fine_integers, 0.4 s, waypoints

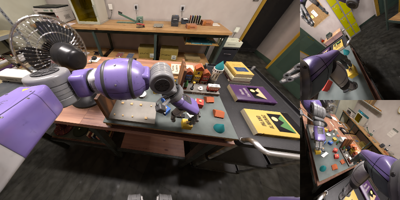R 329 -430 284, 0 0 -100, 88 48 0, 96, tips 15 -12 123, 21 106 124, 4 106 125, -13 107 122. L 351 -134 99, 0 0 -100, 9 100 0, 53, tips 15 -13 124, 24 -80 125, 6 -80 125, -10 -41 66. Base. Head 0 49. Camera 141 0 466, 66 0 -75, 0 -100 0
32870,-42953,28374,16032,26998,14,9600,1496,-1209,12304,2111,10570,12422,396,10635,12531,-1254,10672,12161,35097,-13444,9928,1356,31348,36,5275,1514,-1257,12441,2381,-8032,12536,580,-8033,12538,-998,-4055,6629,0,0,0,-16,8487

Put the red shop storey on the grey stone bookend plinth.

32870,-42961,28369,16033,27000,16,9600,1492,-1200,12307,2113,10562,12425,393,10631,12533,-1256,10666,12164,39806,-18106,10630,-6296,30809,23,5308,1526,-1225,12437,2379,-8050,12537,583,-8037,12535,-998,-4063,6630,-1,-2,0,-23,8485
